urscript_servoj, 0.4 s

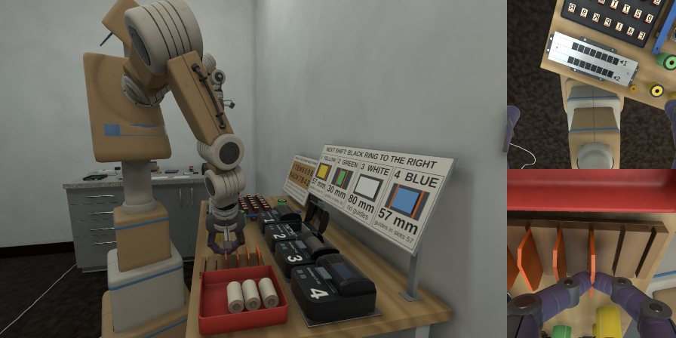R joints 39 100 -102 109 -15 14 -63, 152 -466 55, 18 40 -90, -91 42 0, 0, tips 0 -7 146, 0 7 146. L joints 132 -12 -109 79 -70 45 -87, 347 -4 363, 0 0 -100, 0 -100 0, 126, tips 0 75 146, 0 -74 147. Torso joints 608. Base. Camera -91 -974 367, 54 83 -16, 84 -55 -1
servoj([0.6804, 1.7441, -1.7841, 1.9014, -0.2627, 0.2437, -1.0925]) # right
rq_move(255) # right
set_thumb([0.000, -0.007, 0.146]) # right
set_index([0.000, 0.007, 0.146]) # right
servoj([2.2976, -0.2164, -1.8954, 1.3831, -1.2141, 0.7803, -1.5156]) # left
rq_move(0) # left
set_thumb([0.000, 0.075, 0.146]) # left
set_index([0.000, -0.074, 0.147]) # left
set_torso([0.608])
set_base([0.000, 0.000, 0.0000])

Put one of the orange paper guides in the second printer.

servoj([0.7657, 1.8981, -1.5285, 2.1014, -0.5236, 0.1540, -0.7201]) # right
set_thumb([0.000, 0.019, 0.130]) # right
set_index([0.000, -0.029, 0.120]) # right
set_base([0.000, 0.000, 0.0001])
